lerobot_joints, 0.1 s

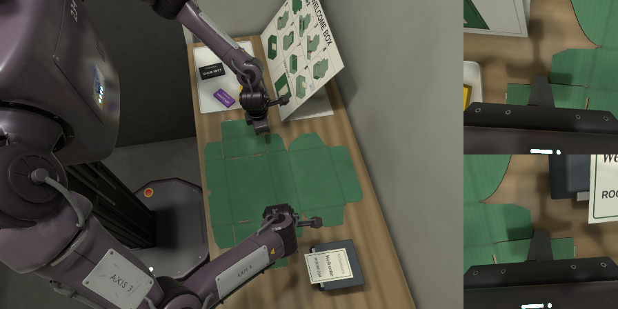R joints 27 33 -57 69 -40 -48 85, 480 -237 823, 21 -13 -97, 0 -99 14, 0. L joints 38 28 -76 67 -41 -41 103, 479 155 821, 21 4 -98, 0 -100 -5, 0. Torso joints 945. Base. Camera 322 -374 1775, 3 42 -91, 99 -14 -3
{"right_j1.pos": 26.5, "right_j2.pos": 33.0, "right_j3.pos": -57.5, "right_j4.pos": 68.9, "right_j5.pos": -39.6, "right_j6.pos": -47.8, "right_j7.pos": 85.4, "right_grip.pos": 0, "left_j1.pos": 37.5, "left_j2.pos": 28.0, "left_j3.pos": -76.0, "left_j4.pos": 67.1, "left_j5.pos": -41.4, "left_j6.pos": -40.6, "left_j7.pos": 103.2, "left_grip.pos": 0, "t1.pos": 944.9, "forward.pos": 0.0, "left.pos": 0.0, "turn_left.pos": 0.0}

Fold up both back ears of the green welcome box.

{"right_j1.pos": 26.6, "right_j2.pos": 33.1, "right_j3.pos": -57.0, "right_j4.pos": 69.3, "right_j5.pos": -40.3, "right_j6.pos": -48.2, "right_j7.pos": 85.7, "right_grip.pos": 0, "left_j1.pos": 37.8, "left_j2.pos": 28.0, "left_j3.pos": -75.6, "left_j4.pos": 67.2, "left_j5.pos": -42.1, "left_j6.pos": -40.7, "left_j7.pos": 103.4, "left_grip.pos": 0, "t1.pos": 944.9, "forward.pos": 0.0, "left.pos": 0.1, "turn_left.pos": 0.0}
